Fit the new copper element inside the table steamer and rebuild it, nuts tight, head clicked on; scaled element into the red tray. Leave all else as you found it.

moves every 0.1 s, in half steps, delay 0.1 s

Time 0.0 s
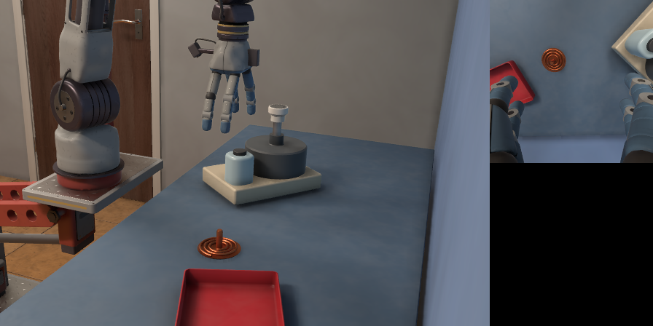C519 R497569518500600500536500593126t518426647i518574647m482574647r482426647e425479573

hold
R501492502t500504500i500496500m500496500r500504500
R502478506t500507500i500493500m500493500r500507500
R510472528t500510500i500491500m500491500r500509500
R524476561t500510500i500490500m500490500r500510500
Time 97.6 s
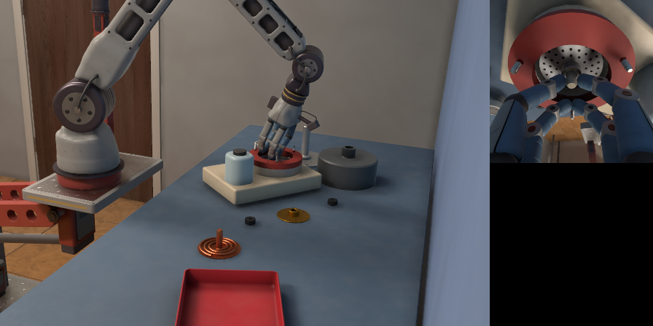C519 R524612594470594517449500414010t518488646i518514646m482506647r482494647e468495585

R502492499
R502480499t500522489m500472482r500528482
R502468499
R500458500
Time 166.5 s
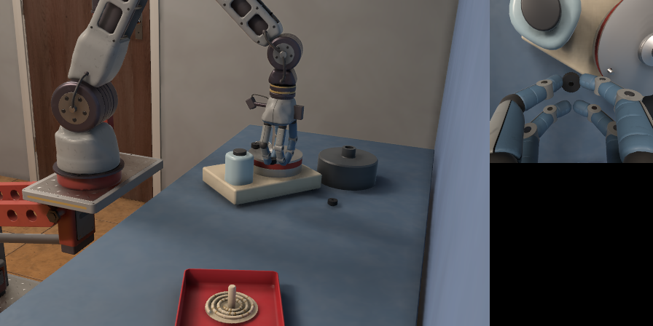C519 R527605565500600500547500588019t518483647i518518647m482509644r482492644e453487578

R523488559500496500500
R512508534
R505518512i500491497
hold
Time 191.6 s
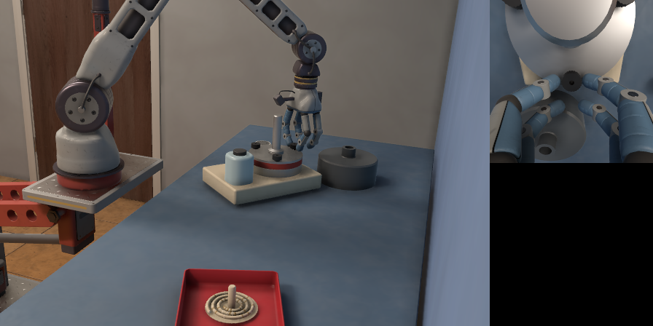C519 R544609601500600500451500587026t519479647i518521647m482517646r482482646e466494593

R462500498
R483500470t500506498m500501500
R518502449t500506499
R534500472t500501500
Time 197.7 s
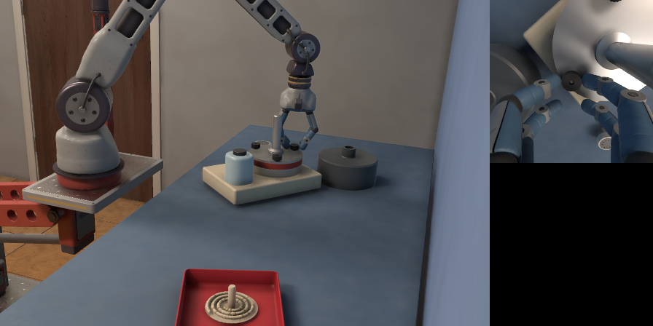C519 R541609604500600500400500508025t519480647i518520646m482520646r482480647e464493594

hold
Rt500504500i500497500m500497500r500504500
Rt500505500i500496500m500496500r500505500
R500500500500502500500t500505500i500495500m500496500r500505500
R500500500500504500500t500500499i500501500m500495500r500505500
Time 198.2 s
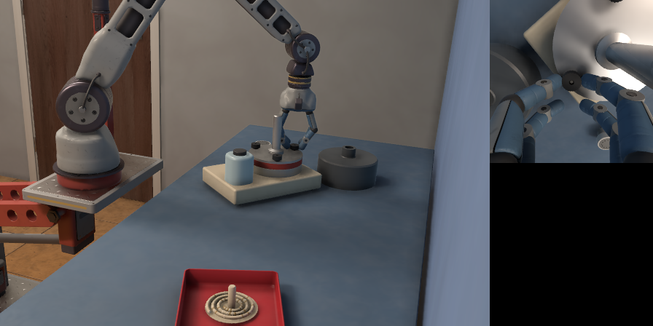C519 R541609604500600500400500509021t519483647i518519647m482518646r482483647e464493594

R501500502500508500500t500500499i500501500m500496500r500504500
R503500500500516500500t500504499i500496499m500498500r500502499
R504500499500532500500t500509498i500489497m500494497r500507497
R507500496500552500500t500513496i500483494m500488495r500513494
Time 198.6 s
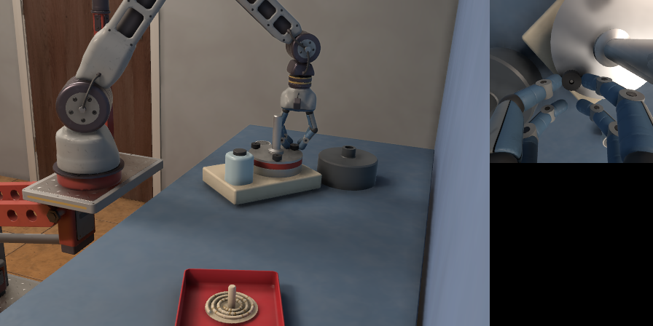C519 R541609604500600500401500517020t519483647i518519647m482514646r482488646e464493594

R512500495500580500500t500514495i500482493m500487494r500513494
R514500491500600500500
R511500488500610500500m500493497
R510500487500612500500
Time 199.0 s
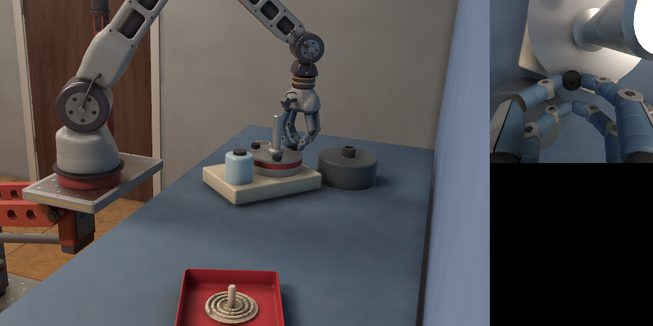C519 R544609602500600500427500568018t519484647i518518647m482507643r482495643e466494594

R506500485500612500500
R504500483500612500500
R500500484500612500500
R497500484500608500500
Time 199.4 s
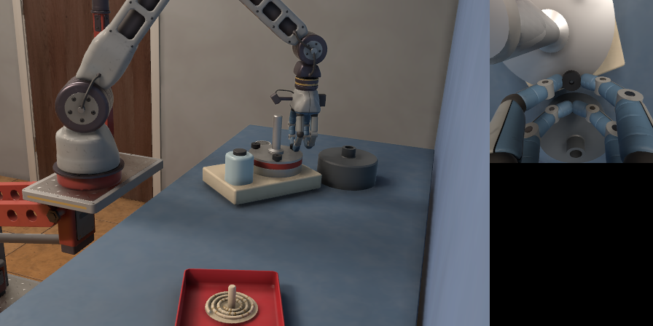C519 R545609599500600500497500600018t519484647i518518647m482507643r482495643e466494592

R495500488500594500500
R495500491498574501500
R496500495500544500500
R499500498500518500500
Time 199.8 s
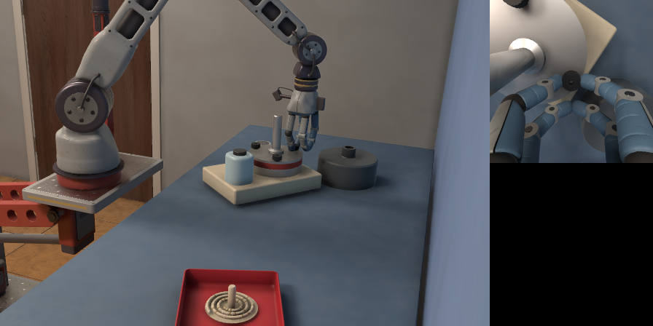C519 R544609597500600500554500584018t519484647i518517646m482507643r482495643e466494591

hold
hold
hold
R501500502500498500500t500508497i500490497m500496498r500504498
R501500502500494500500t500501500i500498500m500499500r500501500
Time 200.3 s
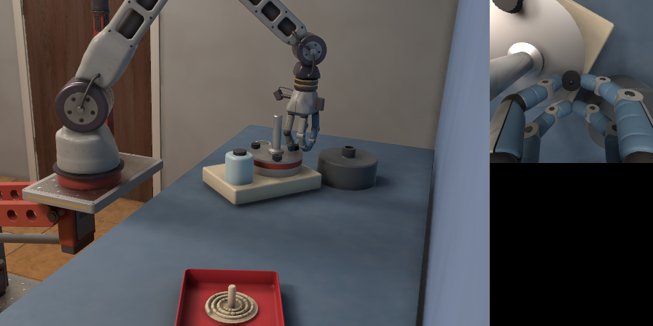C519 R544609596500600500557500582018t519484647i518518646m482507643r482495643e466494591

R502500506500474500500t500499500i500501500m500501500r500499500
R504500507500448500500
R505500512500418500500t500500499i500501500m500501500r500499500
R504500515500398500500t500500499i500501500m500501500r500499500
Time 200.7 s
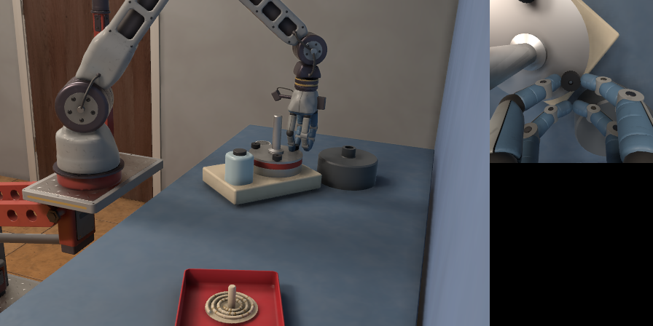C519 R545609598500600500535500594022t519481648i518519647m482508644r482493643e466494591

R501500517500388500500t500496500i500504500m500504500r500496500
R497500518501386502500t500496500m500508502r500491502
R494500518503384500500t500498499m500509502r500489502
R491500515502384499500t500500499i500500499m500508502r500491502
